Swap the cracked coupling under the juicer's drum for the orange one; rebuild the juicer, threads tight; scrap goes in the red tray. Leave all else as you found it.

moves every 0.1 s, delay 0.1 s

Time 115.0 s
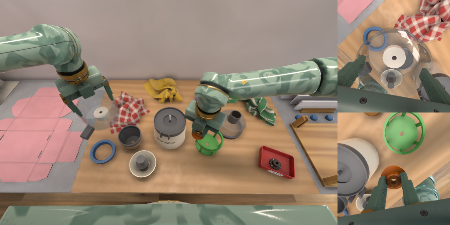C555 R522621312500600500585500447026e593548299 L436603326500600500580500560100e378541284 E500554

R464495532
R470500527
R480503518
R490503509
hold
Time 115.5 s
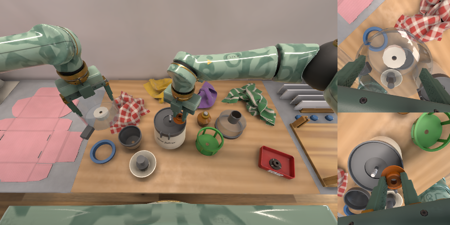C555 R507619325500600500585500447026e576547306 L436603326500600500580500560100e378541284 E500554

hold
hold
R493500505
R485501511
R481505514
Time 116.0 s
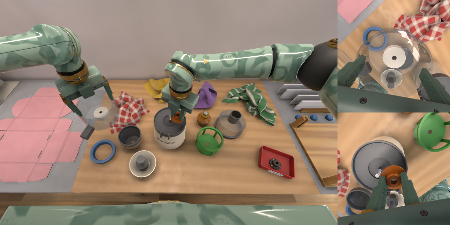C555 R505620326500600500585500447026e573547306 L436603326500600500580500560100e378541284 E500554

R481509513500500500500
R488513508
R496515503
R500517500
R501519499
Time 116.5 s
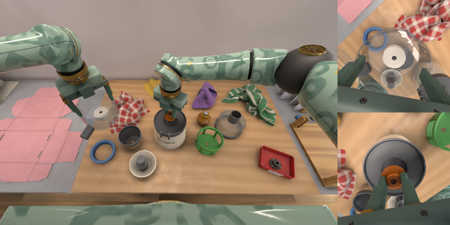C555 R498626332500600500585500447026e564551307 L436603326500600500580500560100e378541284 E500554

R501519499
R501518499
R500513500
R500509500
R500504500
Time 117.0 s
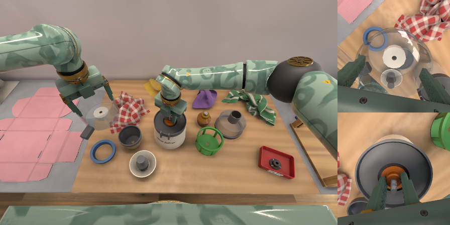C555 R498635332500600500585500447026e563557306 L436603326500600500580500560100e378541284 E500554

R501502499
hold
hold
hold
R501502500500500500518
hold
